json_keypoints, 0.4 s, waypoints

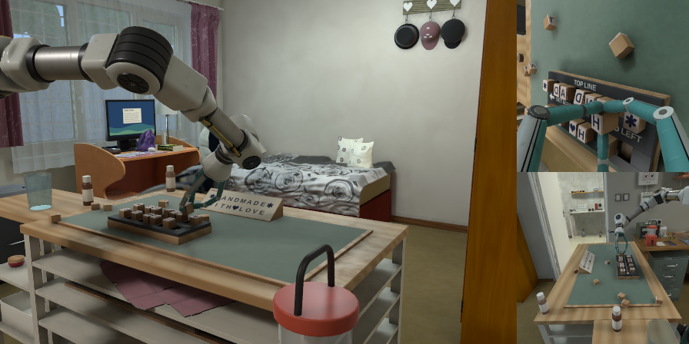R 217 -636 93, 53 42 -74, -75 -16 -64, 19, tips 0 -6 200, 6 4 199, -31 18 202. Base. Camera -1010 -601 398, 97 -18 -17, -19 -98 0
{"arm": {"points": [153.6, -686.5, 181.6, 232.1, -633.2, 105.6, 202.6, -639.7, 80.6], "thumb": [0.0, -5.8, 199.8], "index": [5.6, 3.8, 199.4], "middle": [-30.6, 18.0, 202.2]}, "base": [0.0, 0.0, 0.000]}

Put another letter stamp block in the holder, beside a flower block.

{"arm": {"points": [155.2, -687.2, 178.7, 228.1, -635.1, 98.0, 209.9, -639.2, 82.5], "thumb": [0.0, -4.4, 199.0], "index": [3.2, 2.2, 198.7], "middle": [-27.1, 15.1, 202.0]}, "base": [0.0, 0.1, 0.000]}
